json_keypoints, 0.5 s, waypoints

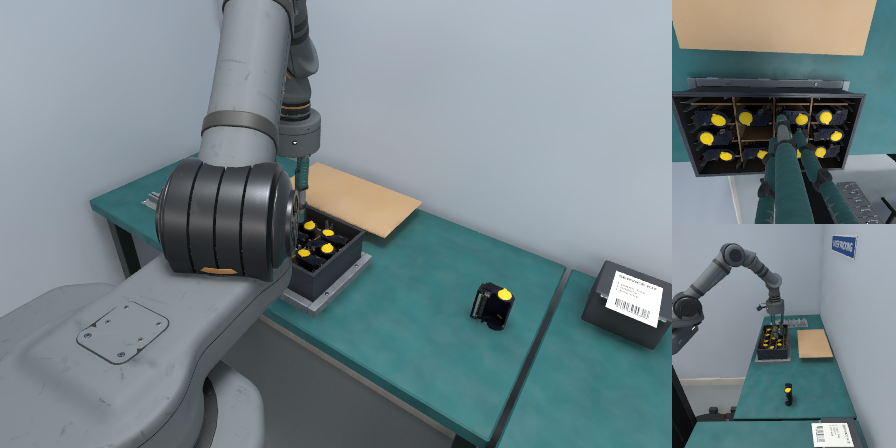R 564 242 112, -1 0 -100, 69 -73 -1, 33. Base. Camera -7 -240 613, 68 45 -58, 57 -82 4
{"arm": {"points": [565.9, 241.7, 232.3, 546.4, 261.1, 112.6, 582.6, 222.9, 112.1]}, "base": [0.0, 0.0, 0.000]}

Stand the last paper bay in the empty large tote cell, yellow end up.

{"arm": {"points": [594.4, 52.2, 233.4, 583.5, 76.6, 113.5, 603.8, 27.9, 113.3]}}
